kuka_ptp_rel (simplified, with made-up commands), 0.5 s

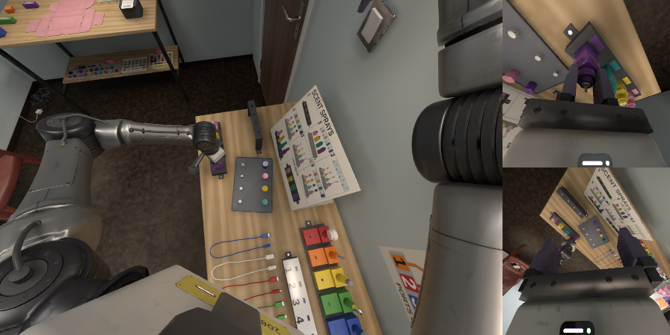R joints 106 -6 -62 41 75 -107 47, 641 44 591, 22 10 -97, 0 -100 -10, 94. L joints 60 58 -88 116 65 -76 -138, 414 275 109, 0 0 -100, 32 95 0, 28. Torso joints 387. Base. Head 24 69. Camera 211 23 750, 33 15 -93, 40 -91 0

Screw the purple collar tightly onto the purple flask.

R: PTP_REL {A1 0.02, A2 -0.02, A3 -0.01, A4 -0.07, A5 -0.01, A6 0.02, A7 -0.04}
L: PTP_REL {A1 0.00, A2 -0.02, A3 0.04, A4 -0.09, A5 0.02, A6 0.02, A7 -0.74}
L: GRIP(37.0)
